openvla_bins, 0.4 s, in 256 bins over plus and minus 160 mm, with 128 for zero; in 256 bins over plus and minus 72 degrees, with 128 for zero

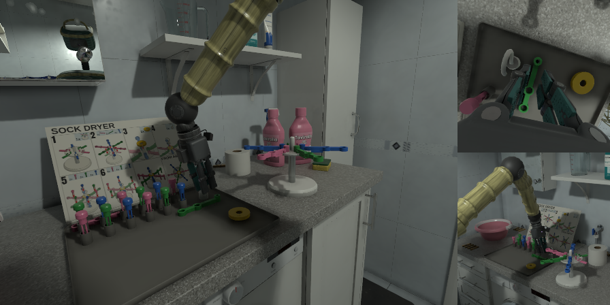R -72 94 675, 23 91 35, 63 14 -77, 24. Base. Camera 307, -5 -97 -22

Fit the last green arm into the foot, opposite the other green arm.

127 136 129 128 128 128 55 128 128 128
